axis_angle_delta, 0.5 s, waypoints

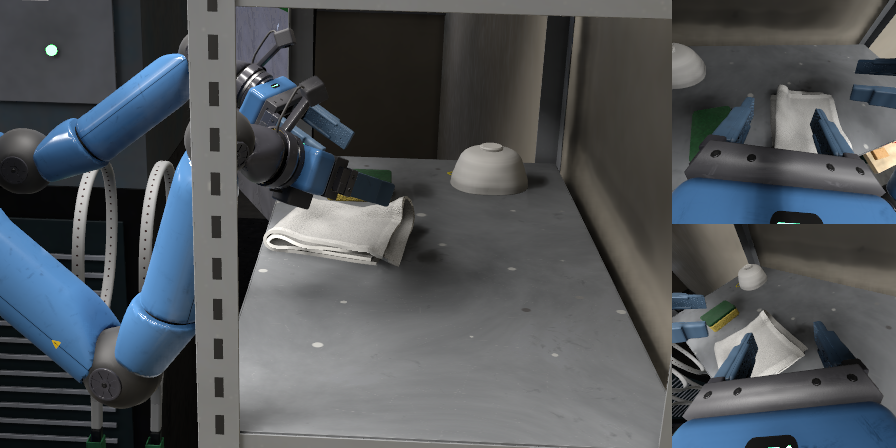R 508 -564 1480, 92 -1 -40, -1 -100 0, 80. L 599 -409 1480, 33 -83 -46, -93 -37 0, 80. Camera -360 -1473 1885, 64 69 -34, 74 -67 2

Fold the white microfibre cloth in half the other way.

right position: 0.0 0.0 0.0
left position: 2.8 -5.9 -6.9; rotation: -0.62 -0.31 0.72 9.4; gripper: 5.0
